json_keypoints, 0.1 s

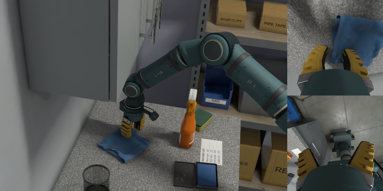R 459 75 248, 0 0 -100, 0 -100 0, 87. L 244 745 32, 0 0 -100, -91 41 0, 38. Camera -905 384 1058, 78 22 -59, 31 -95 5
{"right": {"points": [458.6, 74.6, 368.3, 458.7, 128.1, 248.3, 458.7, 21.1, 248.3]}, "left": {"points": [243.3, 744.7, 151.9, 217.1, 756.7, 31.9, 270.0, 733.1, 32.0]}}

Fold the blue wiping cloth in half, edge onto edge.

{"right": {"points": [458.6, 74.9, 368.3, 458.7, 128.4, 248.3, 458.7, 21.4, 248.3]}, "left": {"points": [242.9, 743.9, 141.9, 217.6, 755.3, 21.9, 268.7, 732.6, 22.0]}}
